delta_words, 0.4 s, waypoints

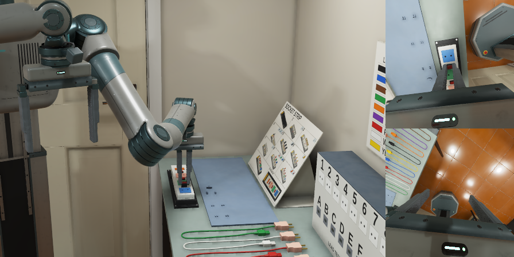R -276 369 1098, 0 100 0, -87 0 -49, 128. L -26 734 1764, 0 100 0, -99 0 -11, 17. Base. Camera 803, 0 30 96, 100 -1 0

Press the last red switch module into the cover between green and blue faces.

R right 0 tipaway 0 L down 6 ccw 1 close 7 B500500500
